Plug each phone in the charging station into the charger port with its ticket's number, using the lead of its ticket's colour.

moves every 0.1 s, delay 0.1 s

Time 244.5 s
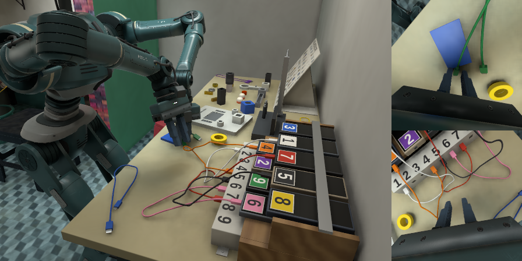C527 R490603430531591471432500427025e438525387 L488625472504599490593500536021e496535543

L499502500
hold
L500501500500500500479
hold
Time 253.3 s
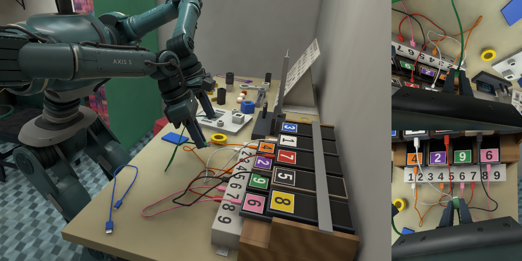C527 R503591408542590495489499401015e419530369 L510589447542591495512500599011e491514520

B522478441
B519481449
B514486461
B508492479
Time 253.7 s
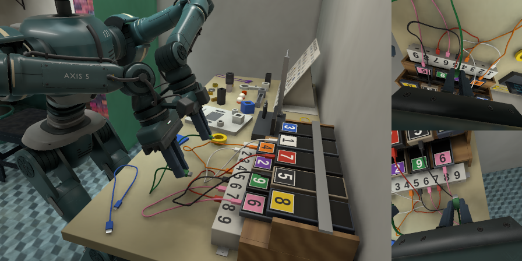C527 R490592375541591488470500404015e402530354 L505590412541591488530500595011e499514491

hold
hold
hold
hold
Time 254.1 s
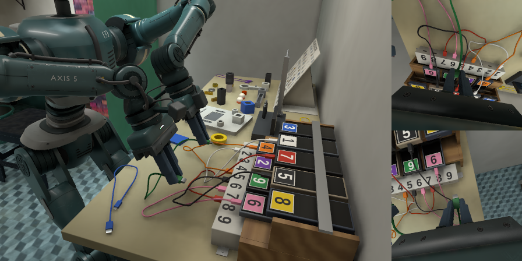C527 R489592372540591486468500405015e398530351 L504589408540591486532500595011e500514484

hold
hold
R501501500 L501501500
R506508497500500499500 L507507496
R513517495499500498500 L514514492501500500500
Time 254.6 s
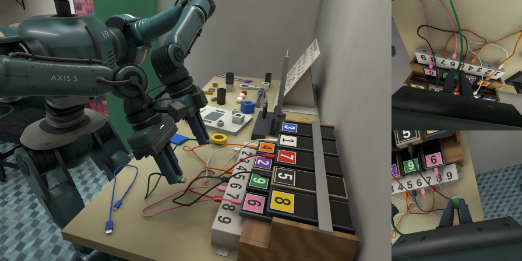C527 R489592372540590486468500405015e399530352 L504590408540591486532500595011e500514484

R518526494499501497500 L521522488
R521532494499501496500 L525526486501501500500
R519536496 L525527486501501499500
R516536499499500497500e517517505 L522525488
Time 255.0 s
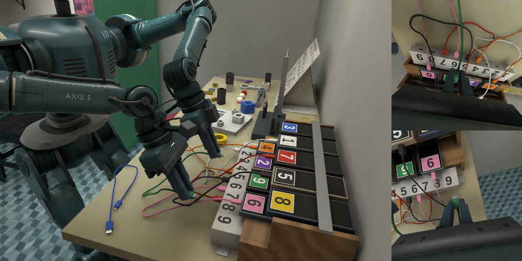C527 R495600370543589485468500405015e404536352 L510597404540591488532499595011e501522480

R512529501e514512505 L518520491501500500500
R508522503 L514515493
R505517505 L510510494
R503514507 L508508496
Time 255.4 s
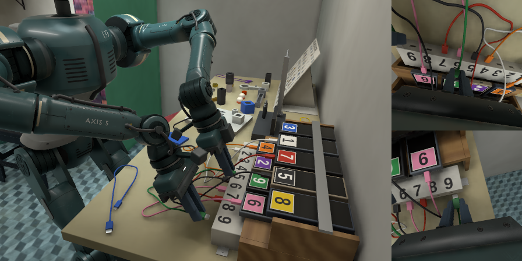C527 R501615369546587484467500405015e410542354 L520607399540591489532497595011e501530476

R502509505 L507505498
R501506505 L505504498
R501502503
hold
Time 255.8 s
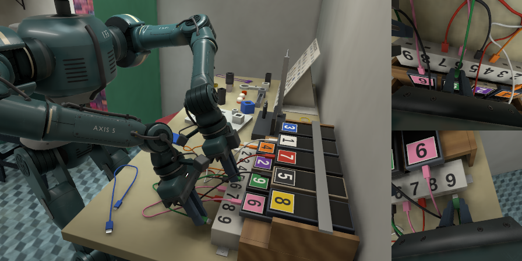C527 R502620372546587484467500405015e413545355 L523610398540591489532497595011e501533474

hold
hold
R500500500
R501500499 L502499500
R502499497500500501500 L504498501
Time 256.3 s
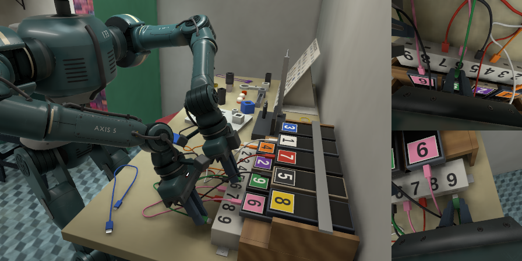C527 R503620372546587484467500405015e413545356 L523610397540591489532497595011e501533474

R504499497 L506499501
R506500498 L506501500
R506502498 L506503499
R505502498 L505502498
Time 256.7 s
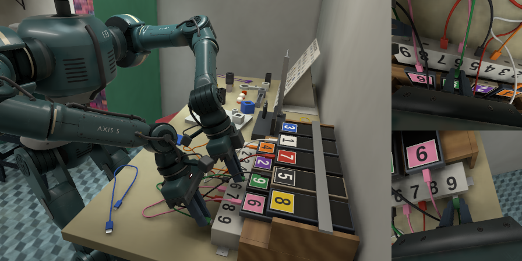C527 R504620371545588484467499405015e414545356 L525610398540591489532497595011e501534475

R505501498 L505501498
R508500497 L508500497
R511500496 L510500497
R512500496 L512500496
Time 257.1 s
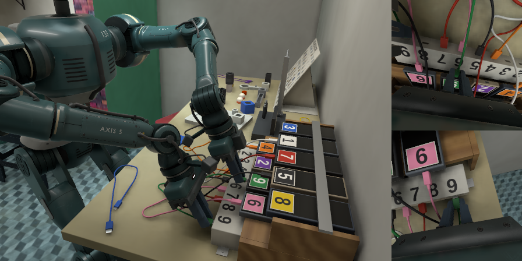C527 R506620371544588484467499405015e415546357 L526610397539591489532497595011e501535474

R511500496 L512500496
L511500496
hold
hold
R504500498 L505500498
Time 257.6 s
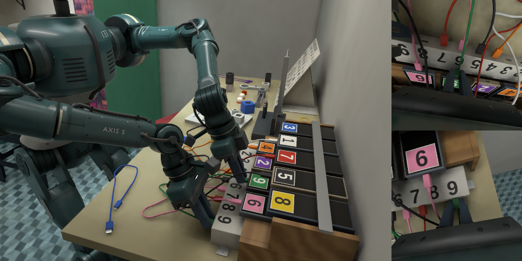C527 R507620370543589484467499406015e417546358 L527610397539592490532497595011e501536473

R500499499500500498513 L501500499499500498513
R500499500 L500499499499500499500
R500499500
hold
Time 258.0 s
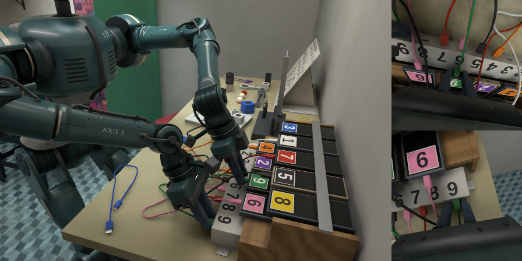C527 R507620370545588484467500406024e416546357 L528610397540591489532497595023e501535474

R499500500
R498496500 L500498500
R495490501499501500500e496492498 L499495500
R487484502500504500500e492487496 L498492500
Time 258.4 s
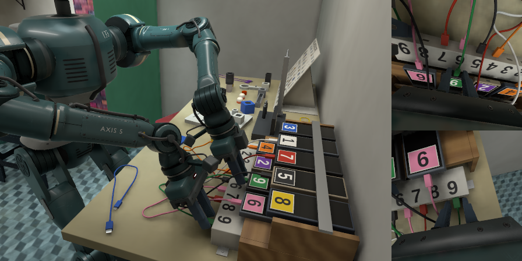C527 R506618370545588484467500406028e415546357 L527609397540591489532498595024e501535474

R480481502500507501497e487485494 L498491501
R474483502500512501500e486487494 L498487501500501500500
R470486503500517501500e486490494 L497483501500502500496
R467490502501518501500e487492495 L494479503499504500500
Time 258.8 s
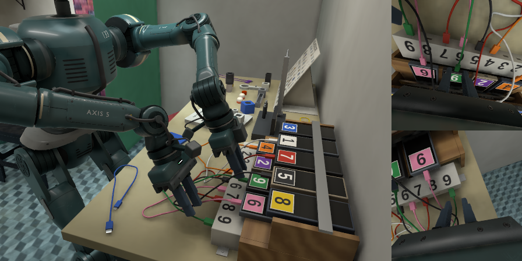C527 R497611371542588478454499411025e410540354 L526604397540591488533498594024e501532475

R467493502501518501500e488492496 L492476504499506500500
R466496503501518501500 L490475506500507500500
R466497503501518501500 L487476508500507500500
R466500503501519501500 L483479510499507500500
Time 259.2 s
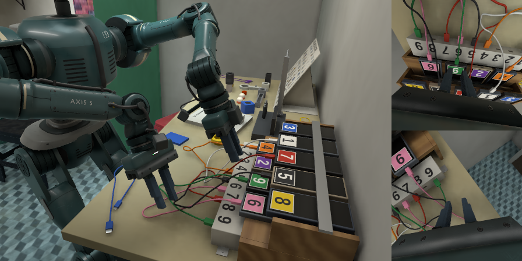C527 R482608373534589469432500427025e404537352 L522594399539591484541498591020e502525480

R466502503501519501500 L481483512499508500500
R466504503501518501500 L479488515500508500500
R466505503501518501500e492500497 L477492516500507500500e502485517
R466508503501518501500 L478497515499507501500e502488515
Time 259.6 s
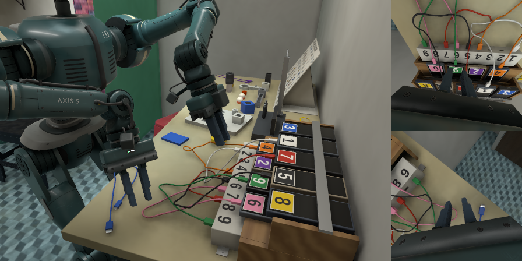C527 R467609374523590462414500449025e399538350 L513587405537591479552499585020e504518488

R467510503501518501500 L480500514500507501500
R468514503501517501500 L483503513500506500500
R472516503501514501500 L485503510500504500500
R482517503 L489503508500503500500
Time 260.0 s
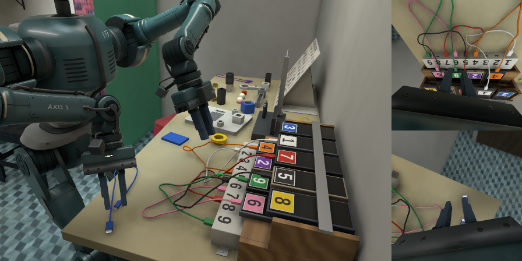C527 R452614376512590459404500472025e396540349 L505587411534590475560500580020e505514494

R491514501500502500500 L492502506500503500500
R496508500 L496502504
R499503500 L498501501
hold
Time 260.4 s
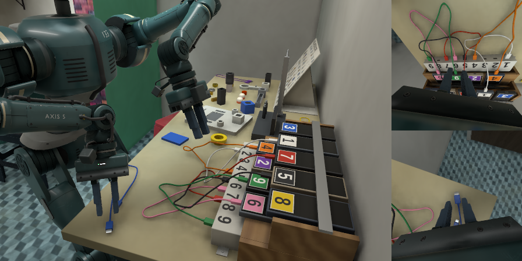C527 R449619376510591459403500476025e395543349 L502588414534590474562500578020e505514496

hold
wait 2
R500506498501502500500
R500513496502504500500
R500515496501504501500e504505501
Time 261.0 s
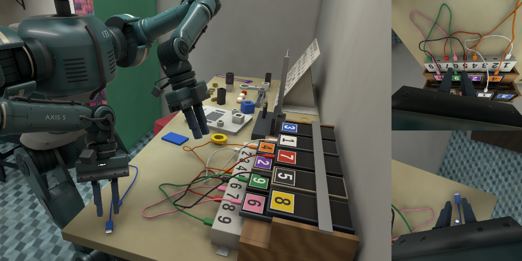C527 R449619376510591459403500477025e395544349 L502588413533591474562500578020e505514496

R500513498e505504501
R500510500500501500500e502505500
R499506500e501504500
R500503500e500500500
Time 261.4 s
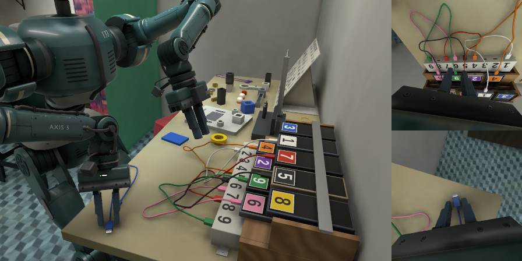C527 R449626375507591460402500481025e396547349 L502588413533591474562500578020e505514496

hold
hold
R500500500500500500475
hold
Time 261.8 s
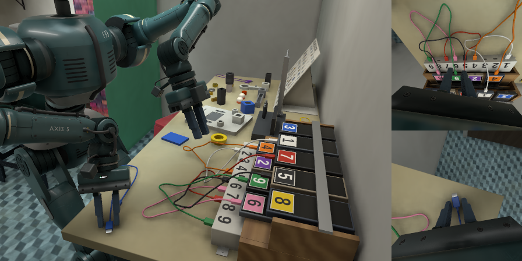C527 R449627375507591460402500482025e396547349 L502588413533591474562500578020e505514496

hold
hold
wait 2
L500500500500500501500
L497500500499499502500
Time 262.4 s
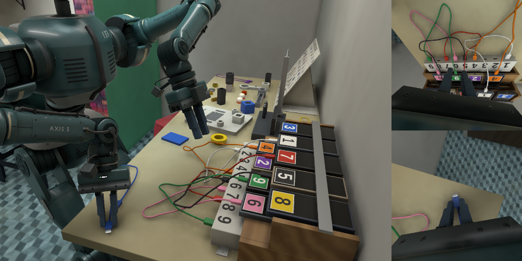C527 R449627375507591460402500482015e396547349 L502588413533591474562500578020e505514496

L493502499498497505500e500499501
L488503499497496508500e500500500
L483504498497494511500e500500501
L478504498496492515500e501501501
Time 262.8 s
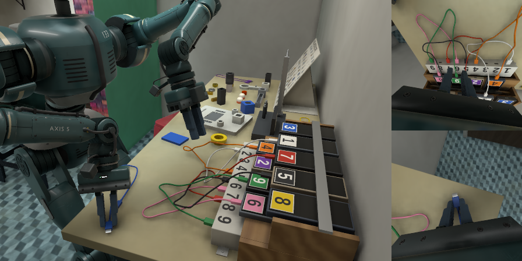C527 R449627375507591460402500482015e396547349 L499589413528592473559506581020e505514496

L473503497495489518500e501501502
L468502496495486522500e501501502
L464500495495484525500e501501502
L462496494495482527500e502501503
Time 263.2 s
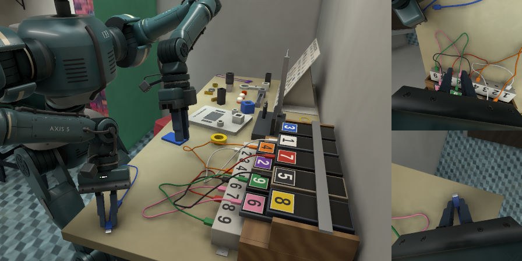C527 R449627375507591460402500482015e396547349 L489590412511595470544523587020e506514497

L459492493496480530500e503502504
L458488491497477533500e503503504
L459483489498474535500e502503504
L462478488500472538500e502503504
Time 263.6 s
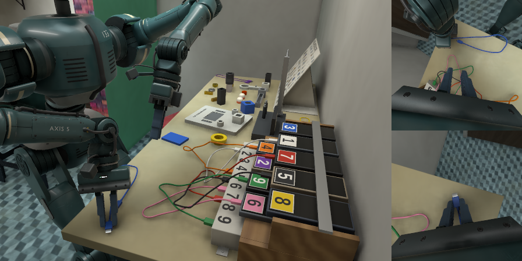C527 R449627375507591460402500482015e396547349 L470587409477589461497539592020e506514498

L466473486502471540500e503503505
L472470484504469541500e503503504
L479467482506467543500e503504504
L487466480508466545500e503504505
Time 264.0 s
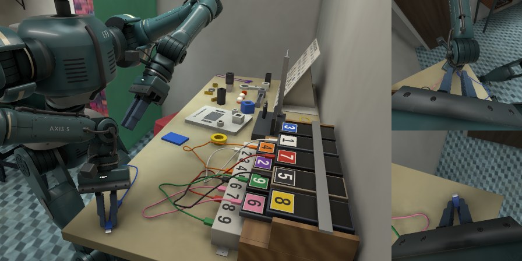C527 R449627375507591460402500482015e396547349 L455576403451568446439517577020e507515500

L495468480510466545500e503504504
L504470480512465546500e503504504
L513475481513465546500e503504505
L521482483514464547500
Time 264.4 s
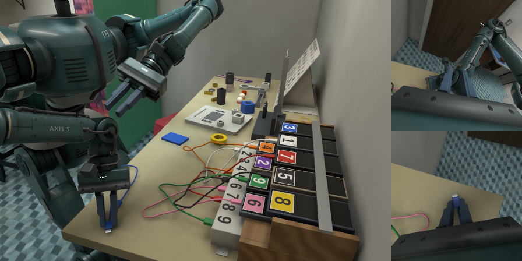C527 R449627375507591460402500482015e396547349 L453562394447542426417456534020e508516502

L526489486515464546500
L530496491516465545500
L531504496517466544500
L532512500517465543500e503504504
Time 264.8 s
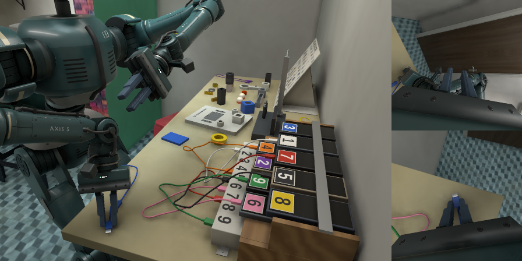C527 R449627375507591460402500482015e396547349 L463557388468531410463409482020e509517504

L531519505517465541500
L527525512518467539500
L522527517518468536500
L518529520517469533500
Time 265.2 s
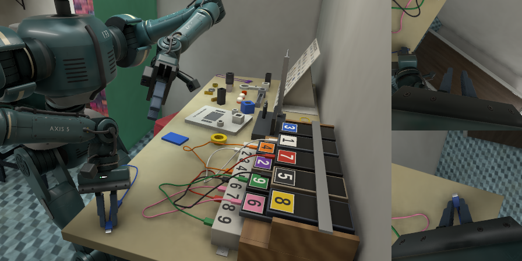C527 R449627375507591460402500482015e396547349 L475563389491541409529414458020e510519505

L513530523517471530500
L509529526517473527500
L505526528516474523500
L501524528516476520500
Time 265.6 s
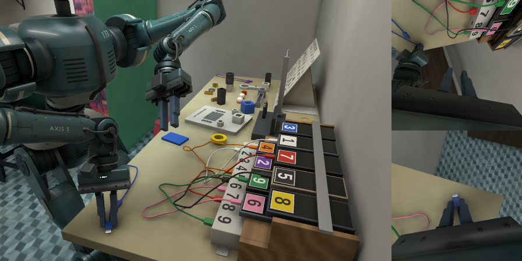C527 R449627375507591460402500482015e396547349 L483577400506566425585457469020e511520507

L499521527515479518500e499498501
L497518525513482516500e499498502
L496514522511485513500
L496511519510487510500
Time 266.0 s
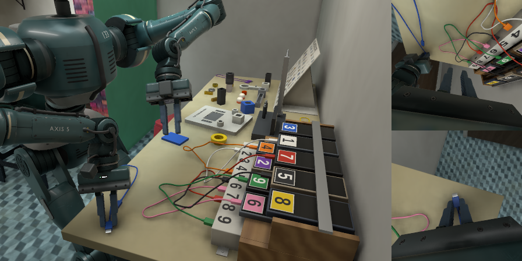C527 R449627375507591460402500482015e396547349 L483586412508583444599487494020e511520508

L496509516509490508500
L497506512506493505500
L498504508504495503500
hold
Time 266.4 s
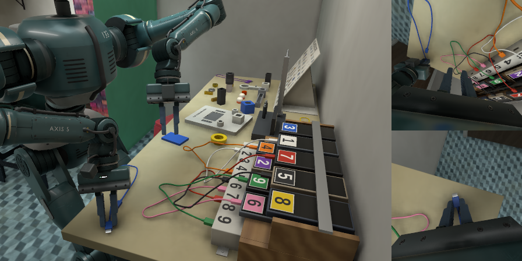C527 R449627375507591460402500482015e396547349 L481590420505590456600499510020e511520509

hold
hold
R500496500 L492502494500501500500
R500491500500499500500 L483505488500503500500
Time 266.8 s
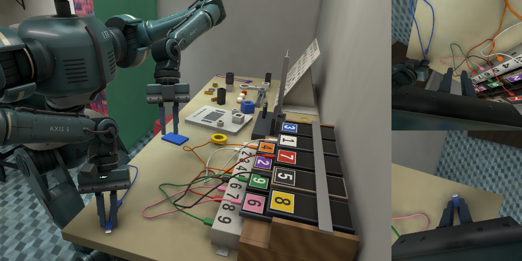C527 R449627375507591460402500482015e396547349 L481591420505591458599500512020e511520508

R500485499500496500500 L475509481500504500500
R500482498500492500500 L471512478500504500500
R500483498500488500500 L468514477500505500500
R499486498500484500500 L467515476500505500500e487506462
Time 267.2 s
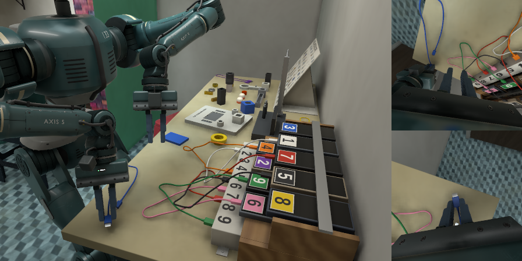C527 R449622375509591460403500477015e393544348 L473594414503591458600500507020e509522497

R499487496499483500500 L467518476500505501500e486508463
R498488495499483500500 L469521477500505500500e485512465
R497491493500483500500 L472525479500505500500e485518467
R495493491500483500500 L474528482500505500500e486520471
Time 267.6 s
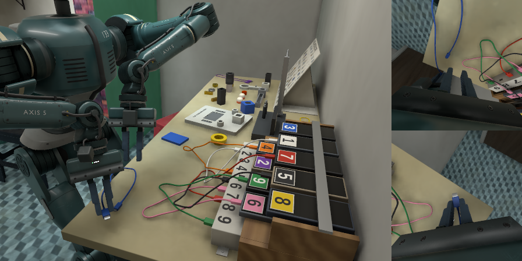C527 R448615373518591463411500455015e384540347 L459601404500591458600500500020e503526480

R494496491500484500500 L480529486499504500500e489520478
R495500492499486500500 L486529490499503500500e491519483
R496502493499489500500 L493524495e495516490
R497501495500492500500 L497518498500501500500e497512494
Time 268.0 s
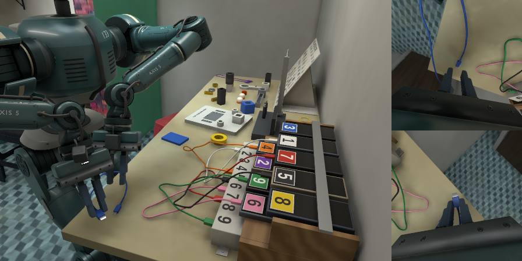C527 R446613370527591468424500435015e372540347 L449613397497591458600500493020e497535470

L499510500e499505498
R500500499500499500500
hold
hold
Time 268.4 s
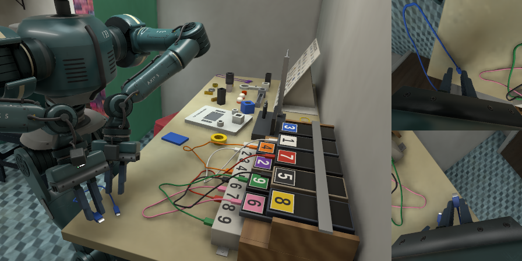C527 R445614368530591471431500427015e368541347 L447620396497591458600500492020e497538468

hold
hold
R499500498 L501500499500496500500
R498500496 L501500497501492500500
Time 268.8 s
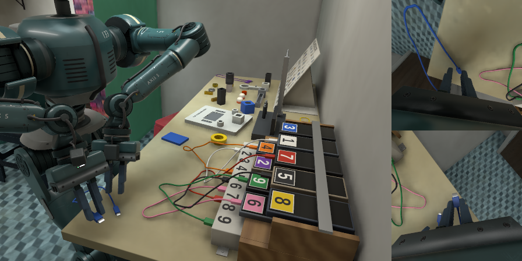C527 R445614368530591471431500427015e368541347 L447620396497591458600500492020e497538468

R498500494 L500500496501488500500
R498500494 L500500496501486500500
R498500493 L500500496501484501500
R498500493 L500500495501484501500
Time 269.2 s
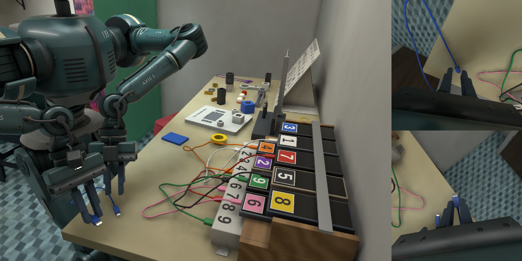C527 R444614366530591471431500427015e366541347 L448620395502591459600500506020e494538466

R498500493 L501500495502484500500e489499490
R498500494 L500500496502484500500
R498500494 L500500496501485500500
R498500495 L501500497501486501500
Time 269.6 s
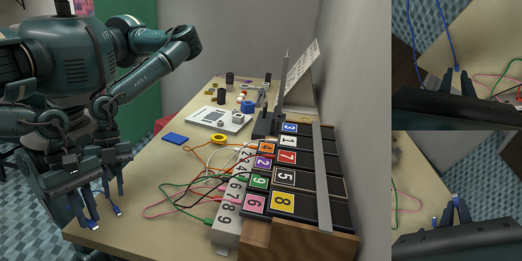C527 R444614363530591471431500427015e363542348 L448620393512592463595500530020e490539462

R499500496 L500500498501489501500
R499500497 L500500498501493500500
L500500499500496500500
hold
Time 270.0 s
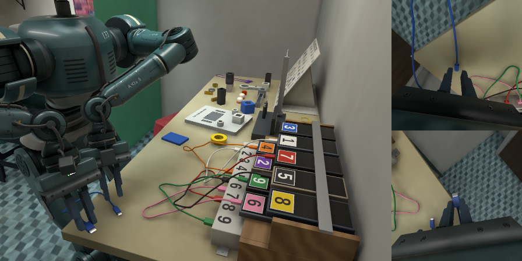C527 R443614361530591471431500427015e361542348 L448620392518593467588500547020e487540459

hold
hold
L501503498500497500500
L502506496500493500500
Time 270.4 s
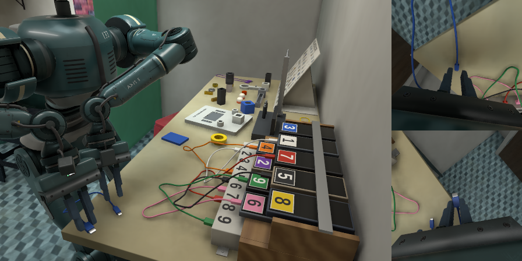C527 R443614361530591471431500428015e361542348 L448620391519593467587500550020e487540459

L502510496500489499500e494514494
L502513496499487499500e494521494
L500513498499492500500
L500511500500497500500
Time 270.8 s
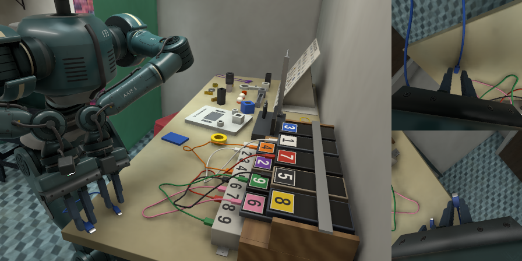C527 R443614361530591471431500428015e361541348 L449624390524592470578500563020e485546457

L501507500
L500506500
hold
hold
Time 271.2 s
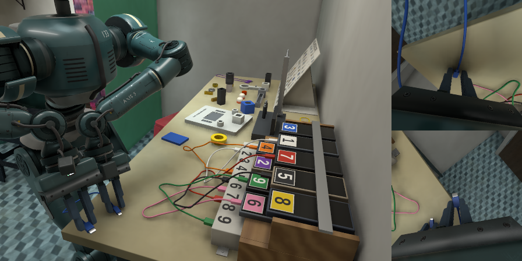C527 R443614361530591471431500427015e361542348 L449627390525592470577500564020e484548456

L499501500500500500480
hold
hold
hold
hold
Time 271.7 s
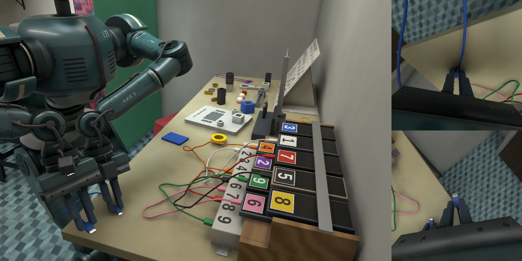C527 R443614361530591471431500428015e361542348 L449627390525592470577500564011e484548456

hold
L500495500
L502488501
R501499501500499500500 L509480505
R504497504500498500500 L517474510500498500500
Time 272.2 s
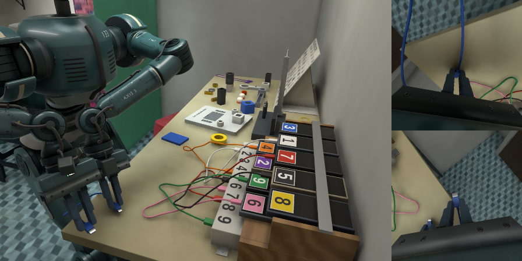C527 R443614361530591471431500427015e361542348 L449624390525592470577500564011e485547457

R510493513500495500500 L528473517500496500500e523478521
R518488522500492500500e522490497 L537476524500494500500
R525485530500489500500e534485498 L541480528500493500500
R529484536500488500500e540484499 L541482530500493500500
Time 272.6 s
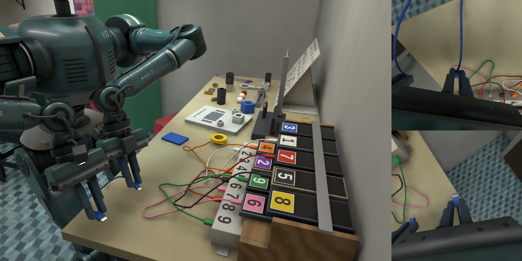C527 R449610368533591474438500422015e366540347 L463613398527592471573500569011e494539466

R531486538500488500500e545486502 L541482531500493499500
R533487538501489500500e547487505 L541482531500493499500
R534490538501490500500e548490508 L540482531500493500500
R534492538500491499500e547490511 L540482531500492500500
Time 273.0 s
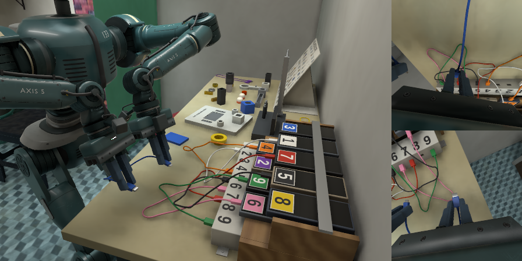C527 R463604384537591480453500412015e385533348 L480605412530592474565500576011e505532482

R534493537500492499500 L541482530500492499500
R535494536501493500500 L541482530500492499500
R536496536501494500500 L541482530500492499500
R536496536500495500500e543498523 L542482529500492499500
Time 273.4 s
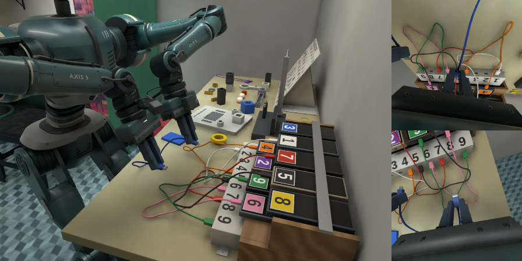C527 R478601400539591484463500407015e406530354 L498597425534591477555500583011e512528501

R536495536500496499500e541495527 L543483529500492500500
R536494535500496499500 L543483529500492500500
R535493535 L543485529500492499500e499495535
R534492534 L543486528500492499500
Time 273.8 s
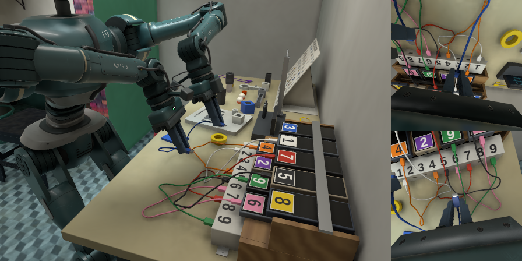C527 R494599415540591486469500405015e424529366 L517589438536591481545501589011e514526519

R533492533 L542487527501492499500
R530494531 L539489525501492499500
R524496525 L531493520500494499500
R517498518e513499520 L522496514500496500500
